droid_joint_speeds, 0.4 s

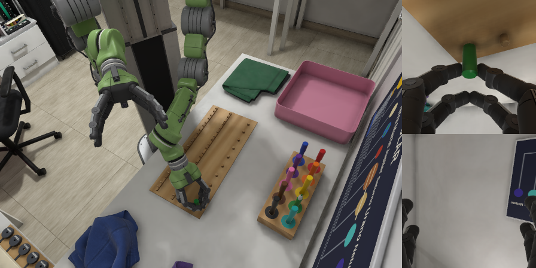R joints -9 -32 58 121 140 85 68, 535 -193 1184, 97 -11 -21, 9 99 -10, 126, tips 18 -74 147, 18 74 147, -18 74 147, -18 -74 147. L joints -39 22 11 68 127 90 110, 608 -97 814, 58 7 -81, -12 99 0, 11, tips 19 14 146, 18 -13 146, -18 -4 143, -18 7 143. Torso joints 688. Base. Camera 942 -183 1634, -57 21 -80, 43 90 -7

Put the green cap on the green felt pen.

[0.00, 0.00, 0.00, 0.00, 0.00, 0.00, 0.00, 0.00, 0.000, 0.000, 0.000, 0.000, 0.000, 0.000, 0.000, 0.000, 0.000, 0.000, 0.000, 0.000, 0.06, -0.05, 0.15, 0.13, -0.05, 0.23, -0.25, 1.00, 0.000, 0.012, 0.007, 0.000, -0.024, 0.016, 0.000, -0.022, 0.013, 0.000, 0.022, 0.012, 0.000, 0.000, 0.000, 0.000]
